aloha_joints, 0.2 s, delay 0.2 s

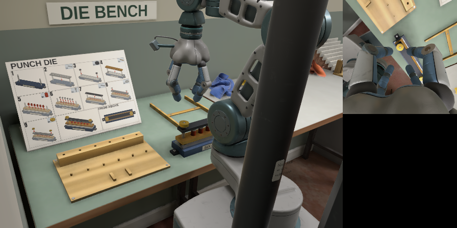R joints 4 -14 -32 122 -26 90 104, 389 51 203, 0 0 -100, 36 -93 0, 54, tips 0 -37 157, 37 0 157, 0 37 157, -37 0 157. Torso joints 495. Base. Camera -296 411 514, 81 -37 -44, -40 -92 4
[0.066, -0.241, -0.554, 2.127, -0.448, 1.569, 1.821, 0.34, 0.000, -0.037, 0.157, 0.037, 0.000, 0.157, 0.000, 0.037, 0.157, -0.037, 0.000, 0.157, 0.495, 0.000, 0.000, 0.000]

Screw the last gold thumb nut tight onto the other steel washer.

[0.081, -0.255, -0.544, 2.125, -0.473, 1.561, 1.845, 0.34, 0.000, -0.037, 0.157, 0.037, 0.000, 0.157, 0.000, 0.037, 0.157, -0.037, 0.000, 0.157, 0.495, 0.000, 0.000, 0.000]
